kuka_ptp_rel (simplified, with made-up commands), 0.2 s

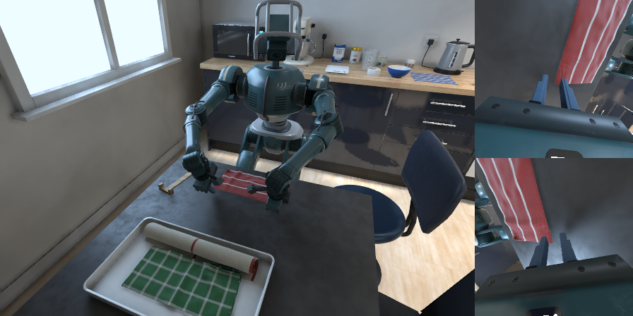R joints 80 6 -88 36 -77 105 -57, 521 -88 30, -48 9 -87, 87 0 -49, 24. L joints 90 15 -117 44 -53 96 -64, 521 169 31, -48 -9 -87, -87 -1 48, 24. Torso joints 275. Base. Camera 1261 316 705, -78 -32 -54, -38 93 0

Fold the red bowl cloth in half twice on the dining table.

R: PTP_REL {A1 2.88, A2 4.19, A3 0.89, A4 9.15, A5 -0.46, A6 -2.11, A7 4.60}
L: PTP_REL {A1 5.49, A2 3.18, A3 -1.40, A4 7.82, A5 0.29, A6 -4.09, A7 2.91}
